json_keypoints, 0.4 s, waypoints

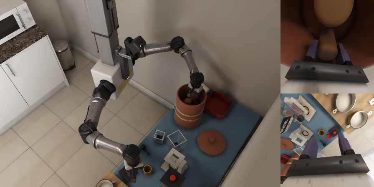R 511 -625 1118, 9 -11 -99, -77 -64 0, 58. L 611 126 990, 0 0 -100, -95 32 0, 48. Base. Camera 816 -1030 2432, -31 54 -78, 89 45 -5
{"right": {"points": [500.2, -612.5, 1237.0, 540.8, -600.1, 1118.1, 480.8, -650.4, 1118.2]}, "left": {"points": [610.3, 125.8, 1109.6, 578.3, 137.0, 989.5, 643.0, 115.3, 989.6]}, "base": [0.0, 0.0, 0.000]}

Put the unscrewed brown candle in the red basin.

{"right": {"points": [500.2, -612.6, 1237.3, 540.8, -600.3, 1118.4, 480.8, -650.6, 1118.5]}, "left": {"points": [610.2, 126.6, 1115.9, 581.2, 126.7, 995.9, 639.8, 125.6, 996.0]}}
